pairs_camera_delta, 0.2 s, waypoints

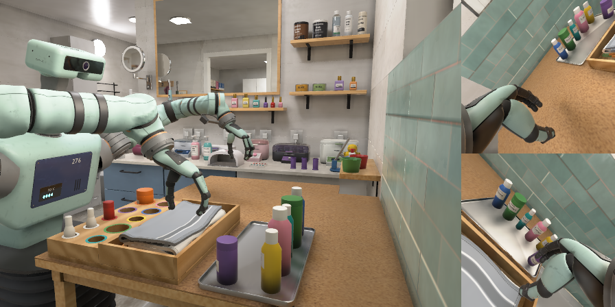R -87 104 618, 0 99 14, 92 6 -39, 54, tips 13 6 105, 18 72 105, 4 73 105. L 28 9 1063, 1 99 14, -87 -6 49, 42, tips 13 -12 105, 18 -66 106, 4 -67 105. Base. Camera 307, 0 -99 -14

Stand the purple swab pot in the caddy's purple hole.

R: position x=+17 y=+4 z=-32 rotation rx=-0.5 ry=+4.5 rz=+0.6 grip=+1 thumb thumb_x=+0 thumb_y=-1 thumb_z=+0 index index_x=+0 index_y=+0 index_z=+0 middle middle_x=+0 middle_y=+0 middle_z=+0 | L: position x=+0 y=+0 z=+0 thumb thumb_x=+0 thumb_y=+1 thumb_z=+0 index index_x=+0 index_y=+1 index_z=+0 middle middle_x=+0 middle_y=+0 middle_z=+0 | base forward=+0 left=+0 turn_left=+0.0
